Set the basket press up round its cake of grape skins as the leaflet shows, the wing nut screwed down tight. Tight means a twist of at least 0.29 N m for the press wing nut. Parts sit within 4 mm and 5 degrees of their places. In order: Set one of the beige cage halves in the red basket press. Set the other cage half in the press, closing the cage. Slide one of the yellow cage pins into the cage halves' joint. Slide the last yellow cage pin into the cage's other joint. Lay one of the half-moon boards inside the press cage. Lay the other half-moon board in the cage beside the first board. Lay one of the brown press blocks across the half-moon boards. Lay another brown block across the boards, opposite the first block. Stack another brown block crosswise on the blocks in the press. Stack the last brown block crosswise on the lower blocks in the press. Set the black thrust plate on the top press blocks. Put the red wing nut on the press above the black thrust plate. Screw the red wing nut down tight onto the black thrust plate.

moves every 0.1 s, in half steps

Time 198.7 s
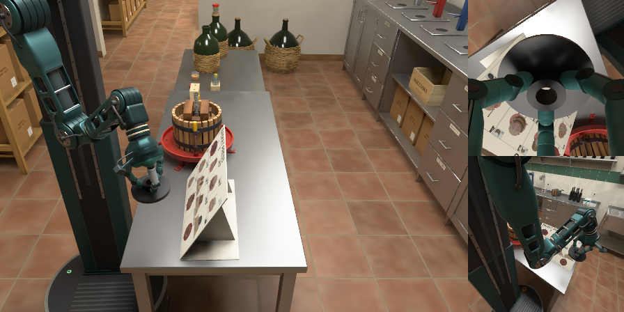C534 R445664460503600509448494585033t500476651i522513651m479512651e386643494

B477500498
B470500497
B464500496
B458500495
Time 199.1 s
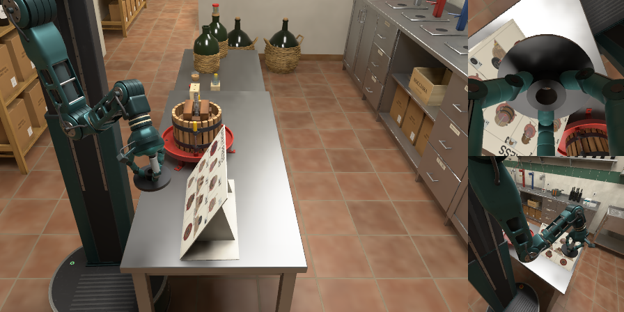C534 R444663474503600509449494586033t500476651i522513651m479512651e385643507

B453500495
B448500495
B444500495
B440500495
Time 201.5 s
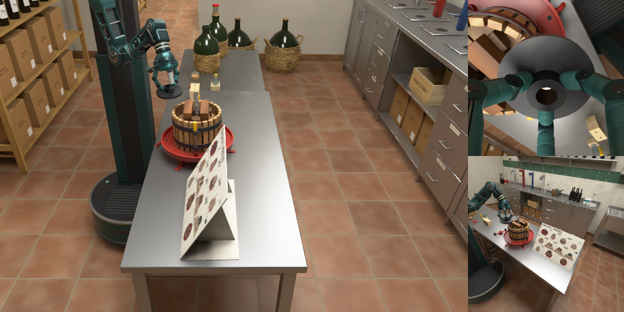C534 R436663620504600508455495589033t500476651i522513651m479512651e379643657

Ri473483482m527483483 B485500499
Ri473483483m527483483 B492500500
Ri473483482m527483483
Ri473483482m527483483
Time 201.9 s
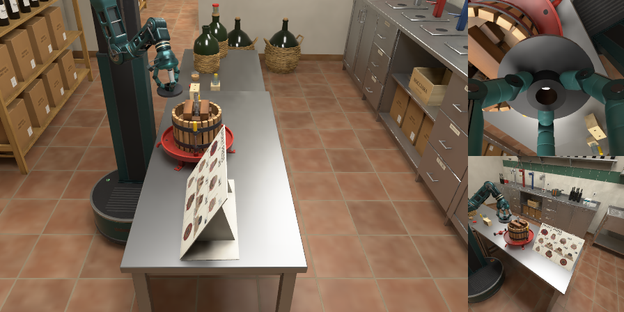C534 R436664622504600508456495589033t500476651i522513651m479512651e379643662

Ri473483482m527483483
Ri473483482m526483483
Ri473483482m526483483
Ri473483482m526483483
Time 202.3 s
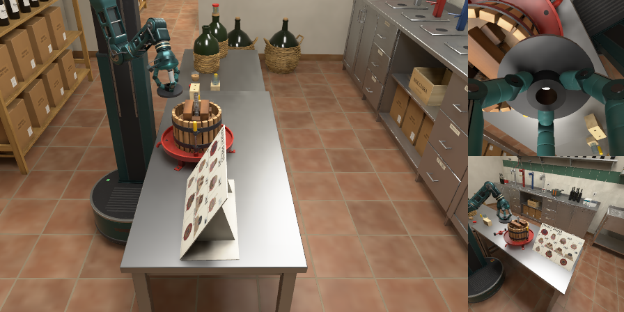C534 R436664622504600508455494589033t500476651i522512651m479512651e379643662

Ri473483482m526483483
Ri473483482m526483483
Ri473482482m526483483
Ri473482482m526483483
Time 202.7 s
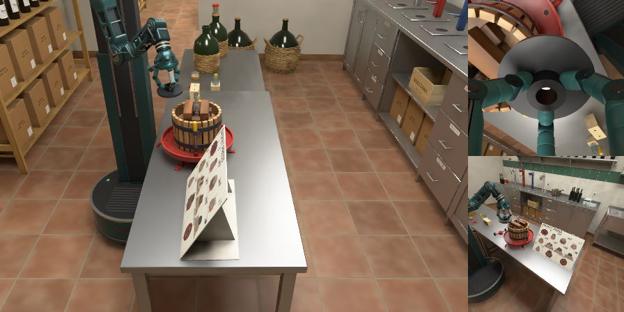C534 R436664622504600508455494589033t500476651i522512651m479512651e379643662

R506484495503504497500i473482482m526483483
R522460483506512492500i473482482m526483483
R544442474507518486500i473482482m526483483
R566436472501518483500i473482482m526483483
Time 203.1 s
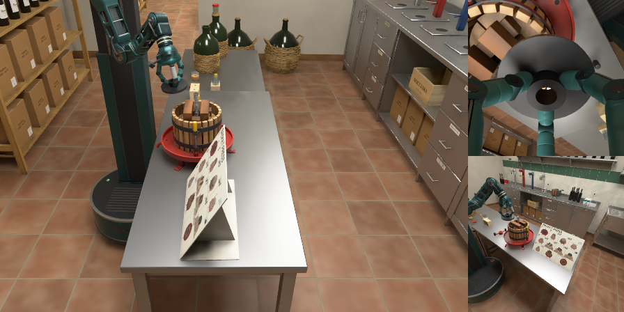C534 R443656618512599511464494593033t500476651i522513651m479512651e385640657

R582450476492512488500i473482482m526483483
R595478483486502499500i473482482m526483483
R588500491485496510500i473482482m526483483
R564508497489496523500i473482482m526483483
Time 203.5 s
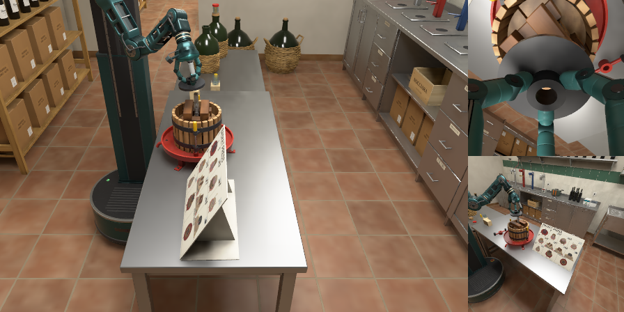C534 R462653614509600502465501594033t500476651i522512651m479512651e399634653

R535506501491496524500i473482482m526483483
R513500502495498512500i473482482m526483483
R500496500i473482482m526483483
R494494500500500500500i473482482m526483483
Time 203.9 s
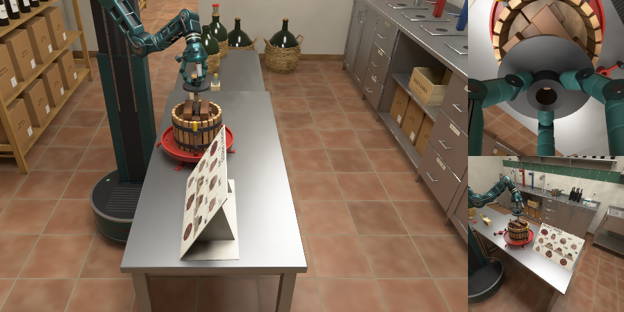C534 R465654614500600500464500593033t500476651i522512651m479512651e406630654

Ri473482482m526483483
R498502501i473482482m526483483
R498520501i473482482m526483483
R497530503i473482482m526483483
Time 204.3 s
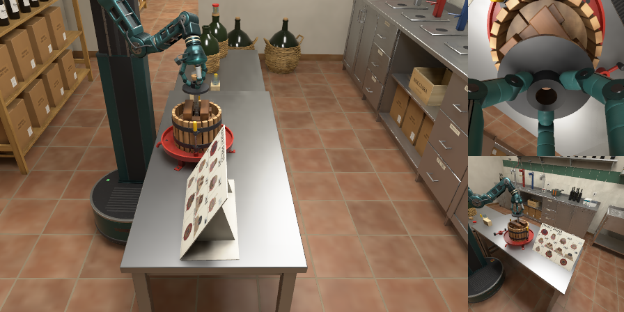C534 R464658614500600500464500593033t500476651i522512651m479512651e405631654

R496526501i473482482m526483483
R496520501i473482482m526483483
R497520503i473482482m526483483
R498524501i473482482m526483483
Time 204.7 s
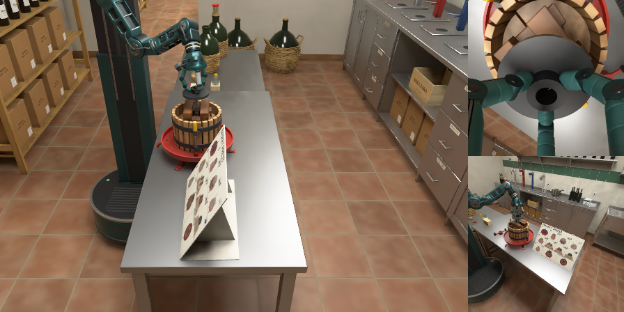C534 R464663615500600500464500593033t500476651i522512651m479512651e402633655

R498534501i473482482m526483483
R497538500i473482482m526483483
R497538500i473482482m526483483
R498532501i473482482m526483483
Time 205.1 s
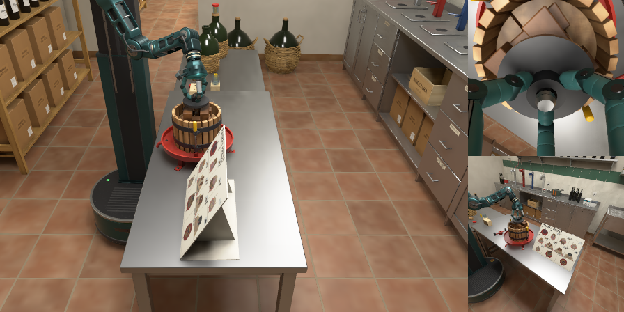C534 R464673614500600500464500593033t500476651i522512651m479512651e400634656

R497524503i473482482m526483483
R498514501i473482482m526482483
Ri473482482m526482483
Ri473482482m526482483
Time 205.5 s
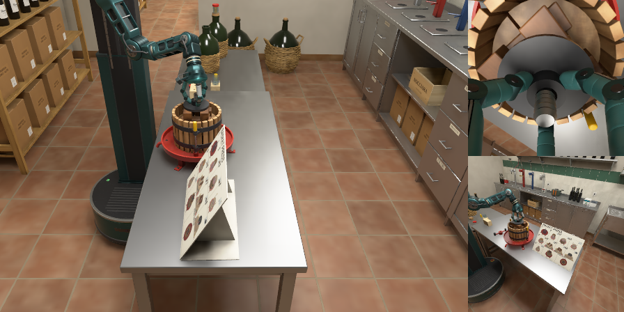C534 R464676615500600500464500593033t500476651i522512651m479512651e399635656

Ri473482482m526482483
Ri473482482m526482483
Ri473482482m526482483
Ri473482482m526482483
R496492501i473482482m526482483
Ri473482482m526482483
Ri473482482m526482483
Ri473482482m526482483
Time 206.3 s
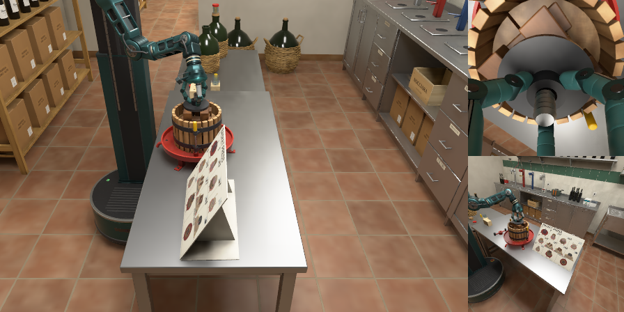C534 R464676615500600500464500593033t500476651i521512651m479512651e399635656

Ri473482482m526482483
R496498501t500518492i478485487m522485487
Rt500507497i491494496m509494496
Rt500499500i501500500m499500500
Rt500499500
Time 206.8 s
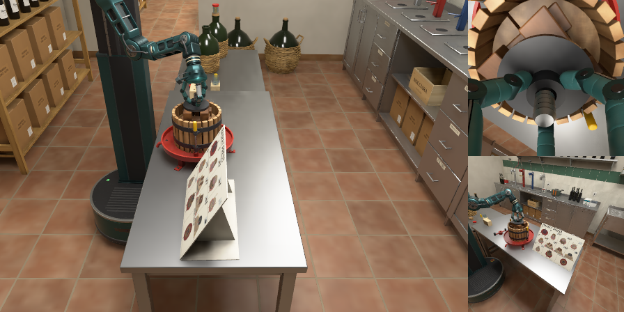C534 R464676615500600500464500593035t500474652i522513651m478513652e398635657

Rt500499500i501501500m499501500
Rt500499500i502501500m499501500
R498500501t500496500i504502500m497502500
Rt500494500i504502500m496502500
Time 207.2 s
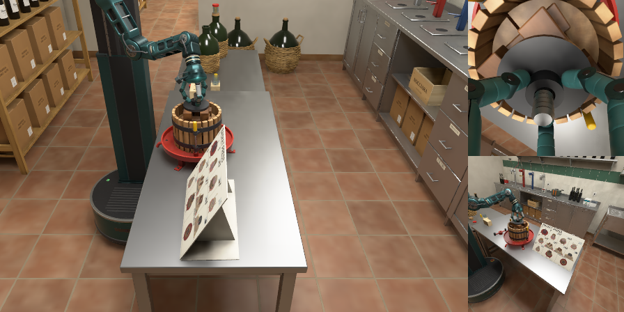C534 R464676615500600500464500593041t500471652i525514652m475514652e399635656

Ri504502500m496502500
Ri503501501
R500498500
R500486500
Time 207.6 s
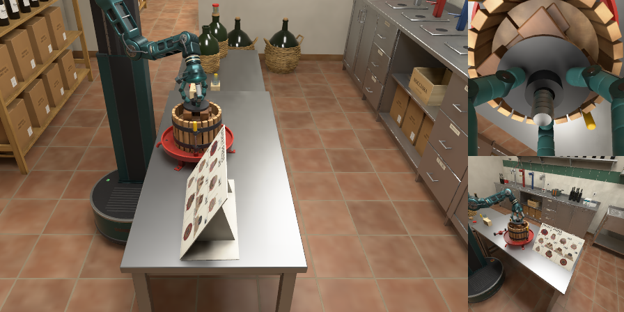C534 R464676615500600500464500593050t500467652i528516652m472516652e399635657

R500470500
R500456500
R500448500
R500440500
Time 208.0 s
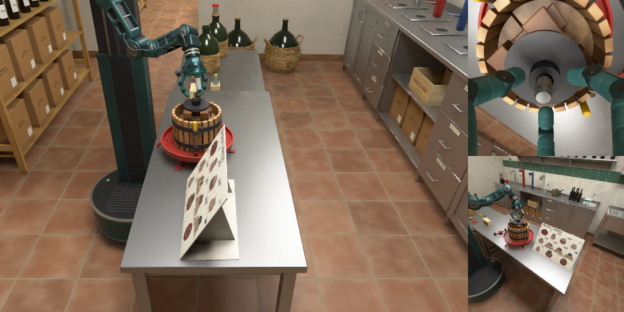C534 R464667615501600500464501593050t500467652i529517652m471517652e401634656

R500438500
R500458500
R500484500
hold
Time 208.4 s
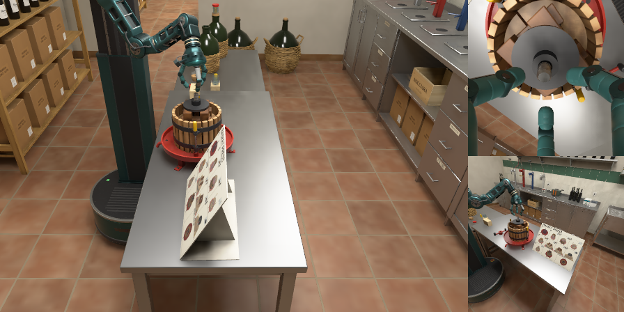C534 R464658615500600500464500593050t500467652i529517652m471517652e404632654

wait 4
R500502500
hold
hold
hold
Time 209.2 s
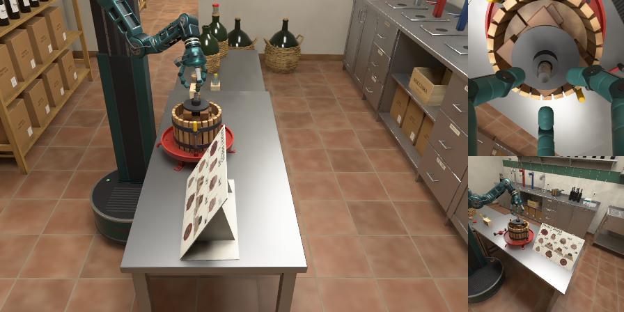C534 R464658615500600500464500593050t500467652i529517652m471517652e404632654

R514498531499490496500t500496500i504502500m496502500
R527502564496482490500
R521518591498476486500
R507536605502472485500
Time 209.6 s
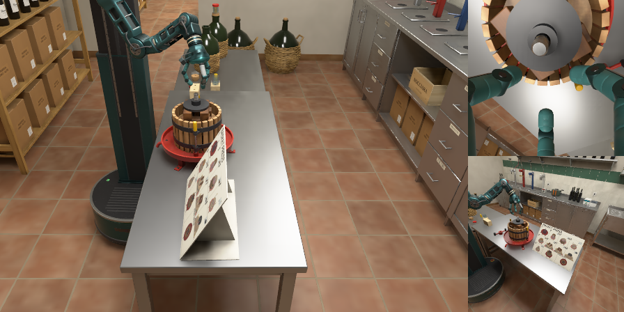C534 R468659623505600498456504590057t500463652i532518653m468518652e401635660

R494550609505470485500
R488558604506472489500
R487568597505472496500
R490576591503472500500
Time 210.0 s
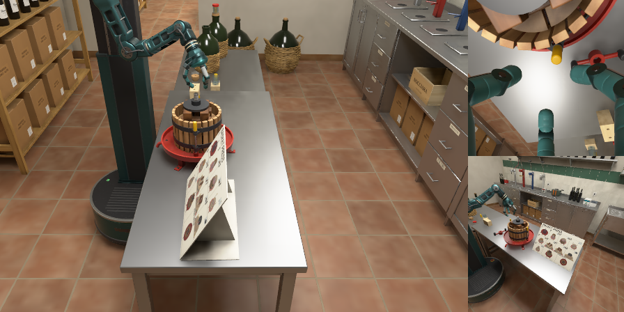C534 R467670647514599503438506578058t500463652i532519653m468519652e387641669

R488586583500474506500
R480594571497476508500
R465598557495480510500
R450598546494486508500
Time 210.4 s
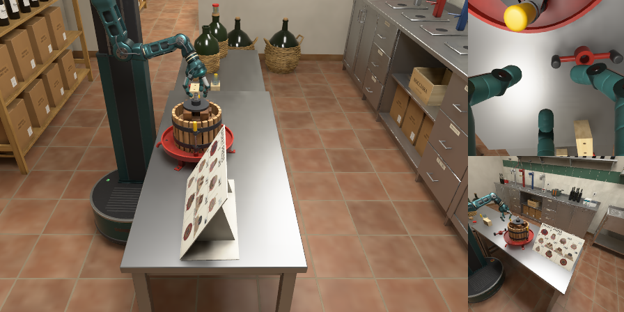C534 R463689664508600504424504565058t500463652i533519653m468519652e378644673

R439596540494488508500
R437592537494488508500
R444582536497490505500
R455566534501490504500
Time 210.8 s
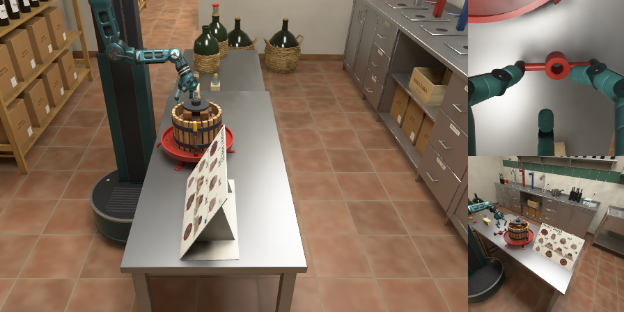C534 R449712673501600499418501557058t500463652i533519653m468519652e369645674

R476538521
R494512508500498500500
hold
hold
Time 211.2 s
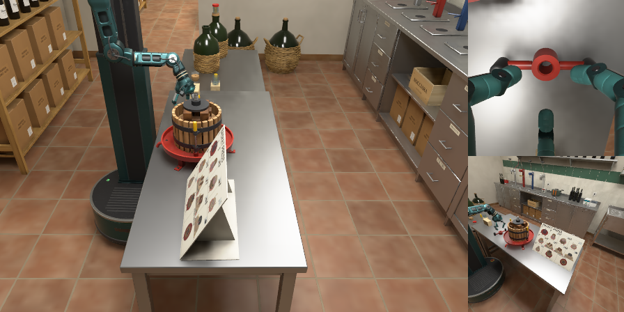C534 R446717676500600500416500555058t500463652i533519653m468519652e367645674

R500522500
R500544500
R502554499
R502550499
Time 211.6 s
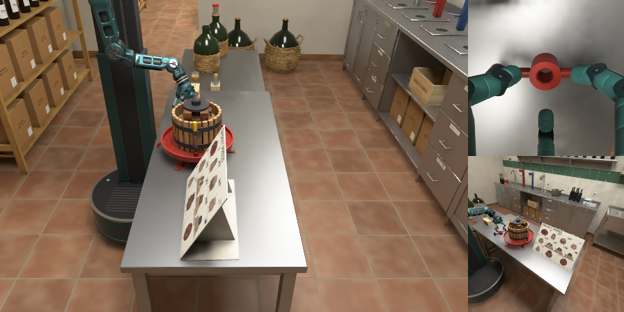C534 R446723676500600500416500555058t500463652i533519653m468519652e370645674

R500546500
R500540500
R500534500
R500526500
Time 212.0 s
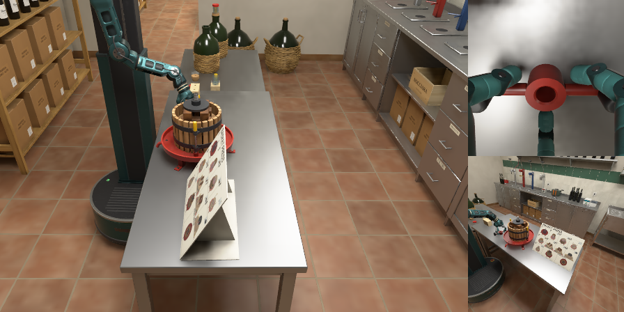C534 R446734676500600500416500555058t500463652i533519653m468519652e374644675

R502514499
R500504500
hold
Rt500502501i498499500m502499501
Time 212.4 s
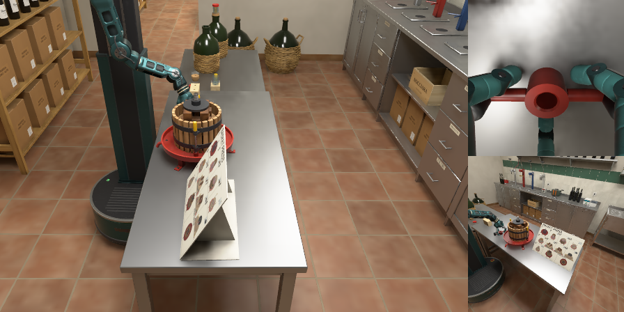C534 R446735676500600500416500555058t500463652i533519653m468519652e375644675

R499500498501500502500t500507500i493496500m506496500
Rt500512500i490494500m510494500
Rt500512500i489494500m510494500
Rt500503499i496497499m504498499
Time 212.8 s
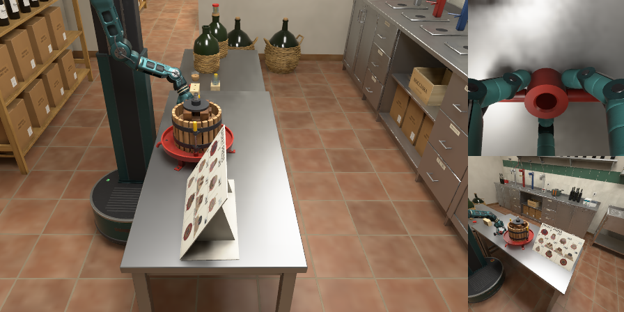C534 R446735676500600500416499555039t500473653i524514653m475514653e375644675

Rt500509496i487493494m514492494
Rt500516492i479488488m522487488
hold
R501496502
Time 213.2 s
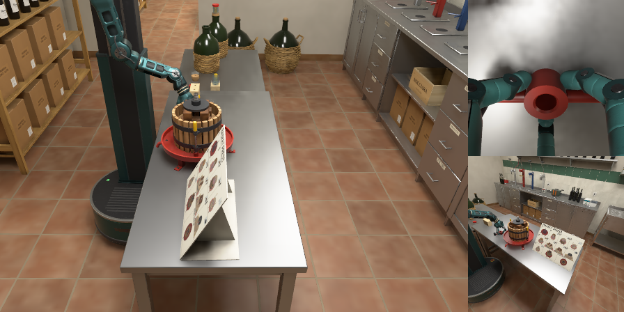C534 R446736676499600500416499555036t500474651i522513651m476514652e375644675

R501488502
R500476500t500518492i478487488m524486487
R500466500t500520491i475486486m527484484
R500458500t500522489i472484483m530482481
